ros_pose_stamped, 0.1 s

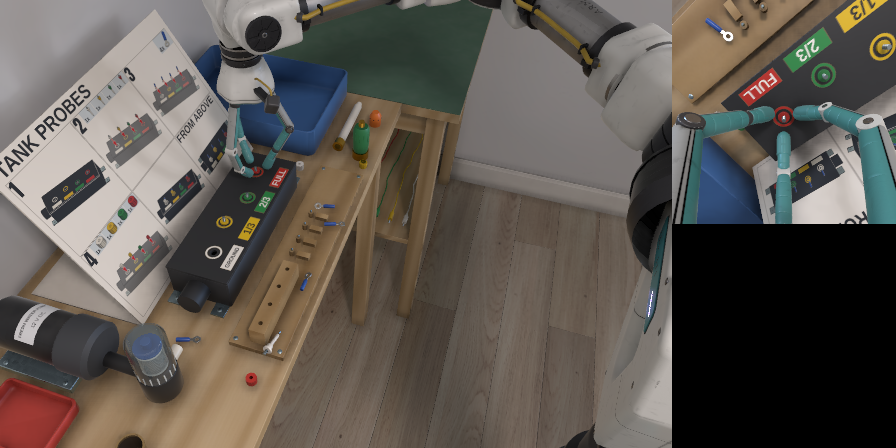R 653 -217 79, 0 0 -100, 86 51 0, 24, tips 0 -18 199, 16 9 200, -16 9 200. Base. Camera 204 397 741, 29 -61 -73, -90 -44 1
pose: {position: {x: 0.6526, y: -0.2167, z: 0.0789}, orientation: {x: 0.494, y: 0.870, z: 0.001, w: 0.000}}
gripper: {position: 0.0238}
thumb: {thumb_x: 0.0000, thumb_y: -0.0182, thumb_z: 0.1992}
index: {index_x: 0.0157, index_y: 0.0090, index_z: 0.1998}
middle: {middle_x: -0.0162, middle_y: 0.0090, middle_z: 0.1996}
base: {forward: 0.0000, left: 0.0000, turn_left: 0.000}

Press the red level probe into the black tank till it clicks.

pose: {position: {x: 0.6524, y: -0.2158, z: 0.0740}, orientation: {x: 0.496, y: 0.868, z: 0.001, w: 0.000}}
gripper: {position: 0.0235}
thumb: {thumb_x: 0.0000, thumb_y: -0.0183, thumb_z: 0.1997}
index: {index_x: 0.0159, index_y: 0.0092, index_z: 0.1999}
middle: {middle_x: -0.0162, middle_y: 0.0088, middle_z: 0.1997}
base: {forward: 0.0001, left: 0.0000, turn_left: 0.000}
